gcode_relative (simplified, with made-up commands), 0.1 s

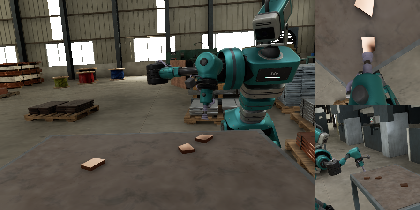R 378 -350 917, 26 -13 -96, -54 -84 -3, 40. Camera 1122 -508 1127, -98 1 -20, 2 100 -5

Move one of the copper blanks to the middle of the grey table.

G91 G1 X0.2 Y-1.1 Z-10.9 A0.0 B0.0 C0.0 S0.0
